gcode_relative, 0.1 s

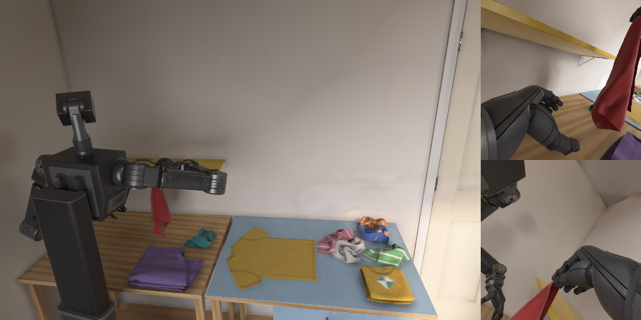R 437 -37 1250, 0 82 -57, 1 57 82, 0, tips 11 38 105, 18 42 105, 3 38 105, -10 38 102, -23 40 92. L 390 193 1001, 2 -83 -56, -98 9 -17, 62, tips 13 -2 104, 17 -77 106, 3 -76 105, -11 -77 102, -23 -78 91. Base. Camera -928 -1002 1906, 87 33 -36, 33 -94 -5

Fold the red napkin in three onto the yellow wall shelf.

G4 P0
